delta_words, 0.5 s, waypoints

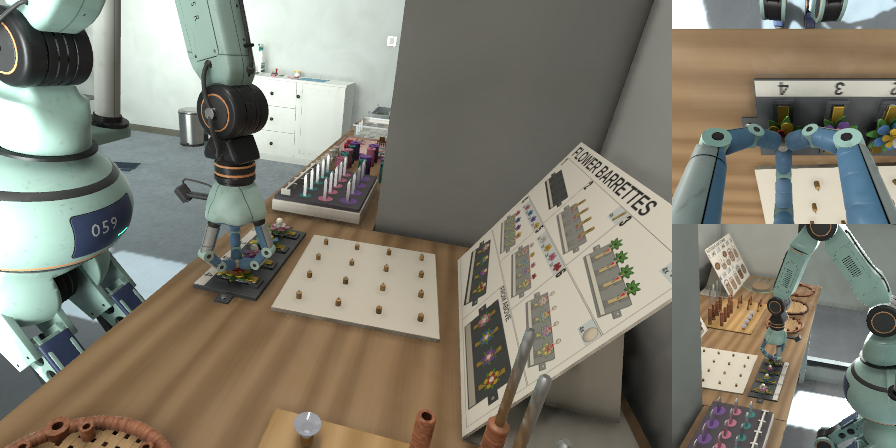R -134 349 581, 1 100 -1, 69 0 72, 7, tips 0 -12 131, 9 5 131, -11 6 131. Base. Camera 383, 3 41 91, 100 -8 0

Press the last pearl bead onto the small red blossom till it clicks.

R right 1 down 2 close 7t500499500i501500500m499500500
